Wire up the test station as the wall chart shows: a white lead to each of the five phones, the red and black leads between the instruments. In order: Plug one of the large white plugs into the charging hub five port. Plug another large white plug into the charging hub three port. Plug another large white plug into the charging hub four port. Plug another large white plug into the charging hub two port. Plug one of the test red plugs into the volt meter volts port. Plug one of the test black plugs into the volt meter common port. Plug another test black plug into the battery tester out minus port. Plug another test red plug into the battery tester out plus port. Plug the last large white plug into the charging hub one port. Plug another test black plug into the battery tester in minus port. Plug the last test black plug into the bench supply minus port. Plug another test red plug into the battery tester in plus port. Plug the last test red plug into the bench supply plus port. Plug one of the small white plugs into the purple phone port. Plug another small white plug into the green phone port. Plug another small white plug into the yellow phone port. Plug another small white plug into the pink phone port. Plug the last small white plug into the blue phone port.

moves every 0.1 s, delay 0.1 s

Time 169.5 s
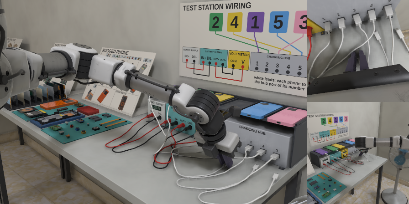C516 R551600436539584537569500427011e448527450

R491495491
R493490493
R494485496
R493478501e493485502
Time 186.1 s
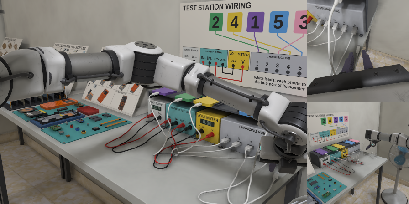C516 R579594415517575564596500474025e493526423

R503513511
R503512510500499500500
R502510508e502502498
R501508505
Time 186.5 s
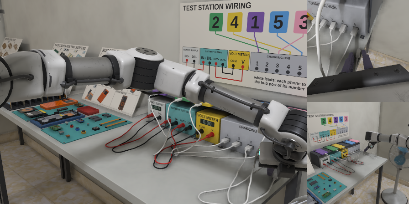C516 R580599419516575564597500475025e494528423

R501505504
hold
R500501501
hold
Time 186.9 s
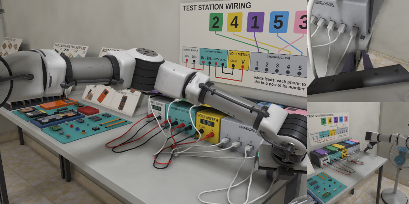C516 R580601420516575564597500475025e494529423

hold
R500500500500500500475
hold
hold
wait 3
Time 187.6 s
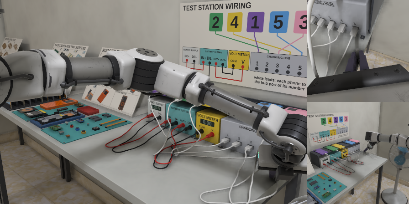C516 R580601420516575564597500475011e494529423

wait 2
R500497498
R499494495
R498490492
R497485489
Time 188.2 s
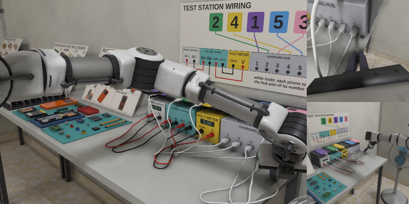C516 R579598418516575564597500475011e494528423

R496479486500501500500
R495474484e501484500
R494469485500503501500
R492465487500505501500
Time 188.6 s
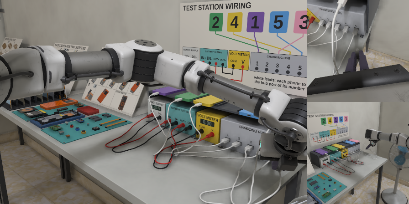C516 R577587412518575563596500473011e493521423

R489463493500507500500e488477511
R486463500500509500500e481475516
R483467510500512500500e471477523
R481473519500514500500e463480527
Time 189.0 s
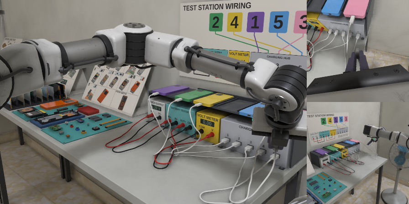C516 R571571412527575560591500459011e485511431

R479482529500516501500e455484529
R480489534500517501500e449489529
R482496538500517500500e448494526
R485500539500516500500e449497522
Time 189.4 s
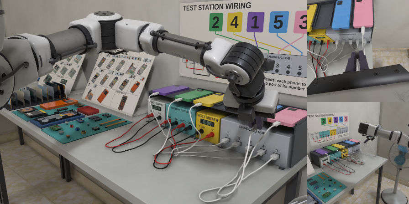C516 R563566426541575552578501438011e464506443

R491503539500512500500e461502515
R498505537500508500500e472506510
R504506533500505500500e486506505
R508505527e496505502
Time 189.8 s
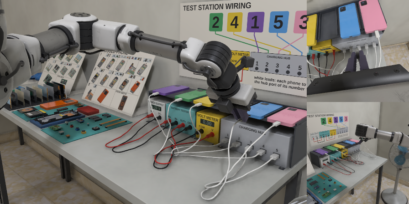C516 R562567442547575546569501427011e451508448

R510503520e502503500
R510503514
R507502508
R504500504
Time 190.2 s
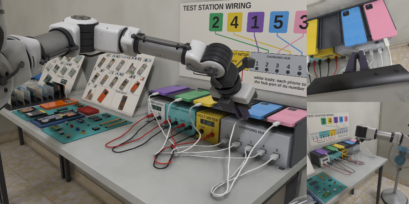C516 R566569449547575546569501427011e452509448

hold
hold
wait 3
R501501501
R502501502499500500500
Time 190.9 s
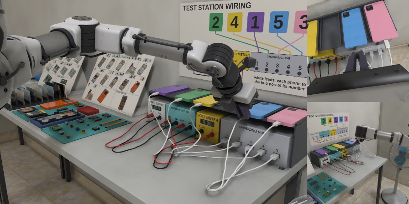C516 R566569449547575546569501427011e453510448

R502501503
R502500503
R503500503
R504500503
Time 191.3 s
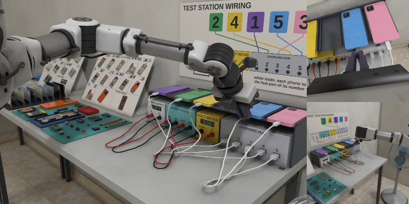C516 R567569450547576545569500427011e453510448

R504500504500501499500
R504500505
R504500505
R505500505
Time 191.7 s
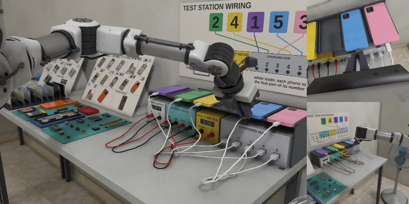C516 R568569451548576544568500427011e453511448

R505500505
hold
hold
R502500502
R501500501
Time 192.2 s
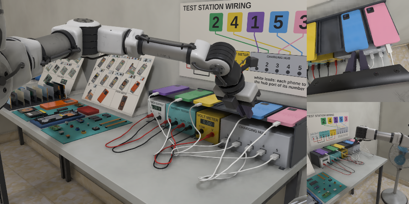C516 R569569452548576544568500427011e454511448

R500500500
R499500500
R499500499
hold
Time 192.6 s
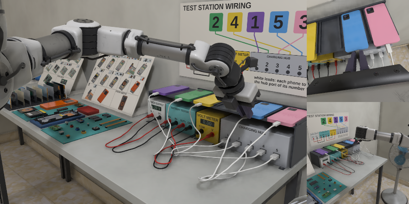C516 R569569452549575545568500427011e453511448

hold
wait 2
R500500500500500501519
hold
hold
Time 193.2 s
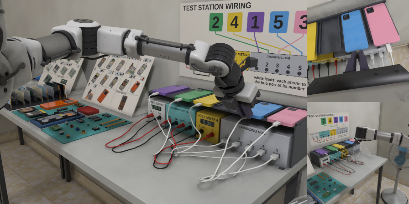C516 R568569451548575545568500427011e454511448

hold
hold
hold
R499499499
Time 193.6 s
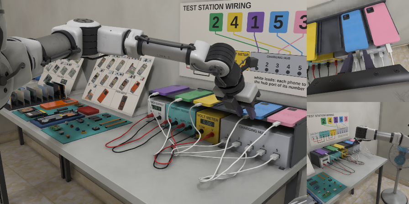C516 R568569451548576545568500427030e454511448

R498498498
R496495497e497493500
R494491495
R490488491
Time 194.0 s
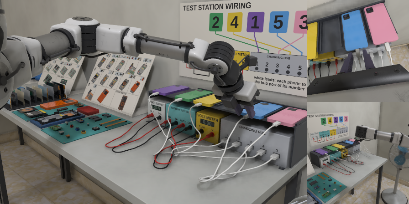C516 R567567450548576545568500427030e452509448

R485487485
R480485480e486487501
R474485476e483485501
R471485472e483484500
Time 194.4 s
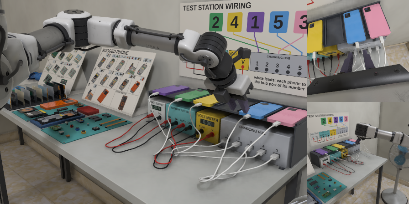C516 R558560442548575545568500427030e446504449

R470484471
R471485472
R474487475
R480490481e491489498
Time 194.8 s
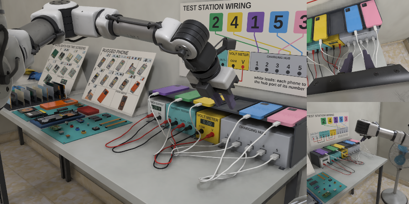C516 R545554430548575545568500427030e439498449

R487493487
R493497493
R497499497
hold
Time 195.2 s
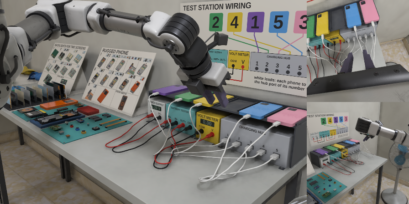C516 R541552426548575545568500427030e437496448

hold
hold
hold
hold
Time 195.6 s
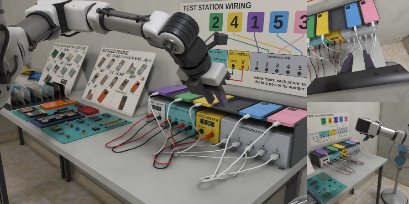C516 R541552426548575545568500427030e437496448

hold
hold
hold
hold
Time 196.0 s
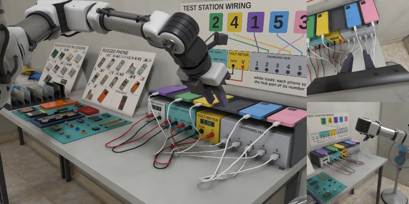C516 R541552426548575545568500427030e437496448

done
